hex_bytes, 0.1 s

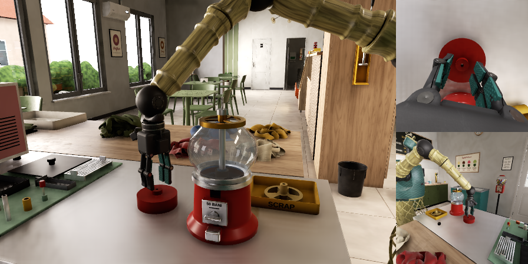R -128 335 793, 0 100 0, 75 0 66, 48. Base. Camera 415, 0 24 97, 100 2 0

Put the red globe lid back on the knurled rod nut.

7FC7FF844800800800930800800800
